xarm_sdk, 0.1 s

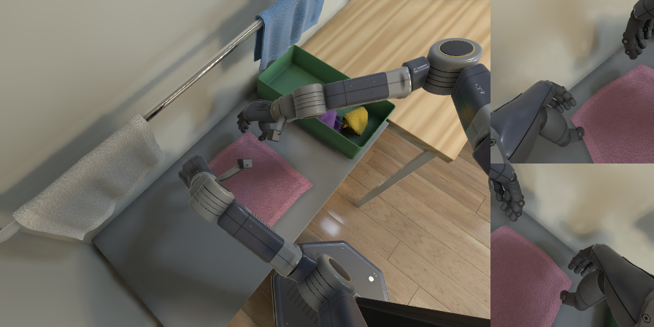R 582 -128 78, 4 13 -99, 98 18 6, 42, tips 15 18 124, 21 75 125, 4 75 125, -13 76 122, -28 78 109. L 585 59 79, 4 -13 -99, -98 18 -6, 42, tips 15 -19 124, 21 -75 125, 4 -76 125, -12 -76 122, -28 -77 109. Camera 315 171 775, 28 -28 -92, -74 -67 -3
right.set_servo_cartesian([581.7, -127.6, 78.4, 176.6, -6.7, 100.5])
right.set_gripper_position(372)
right.move_thumb(14.7, 18.4, 124.2)
right.move_index(21.2, 75.4, 125.3)
right.move_middle(4.0, 75.5, 125.4)
right.move_ring(-12.6, 75.9, 121.5)
right.move_little(-28.0, 77.7, 109.5)
left.set_servo_cartesian([584.8, 59.2, 79.0, -176.3, -6.8, -100.7])
left.set_gripper_position(371)
left.move_thumb(14.6, -18.6, 124.3)
left.move_index(21.0, -75.4, 125.2)
left.move_middle(4.1, -75.6, 125.5)
left.move_ring(-12.4, -76.0, 122.0)
left.move_little(-27.9, -77.5, 109.3)

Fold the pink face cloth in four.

right.set_servo_cartesian([594.6, -126.7, 61.0, 177.7, -6.6, 100.4])
right.move_thumb(14.8, 18.9, 124.2)
right.move_index(21.1, 75.0, 125.2)
right.move_middle(4.0, 75.5, 125.3)
right.move_ring(-12.5, 76.0, 121.5)
right.move_little(-27.9, 77.0, 109.5)
left.set_servo_cartesian([600.5, 60.2, 61.1, -177.8, -6.1, -100.5])
left.set_gripper_position(373)
left.move_thumb(14.7, -18.4, 124.3)
left.move_index(21.0, -75.5, 125.2)
left.move_middle(4.1, -75.6, 125.4)
left.move_ring(-12.4, -75.7, 122.0)
left.move_little(-27.7, -76.9, 109.3)
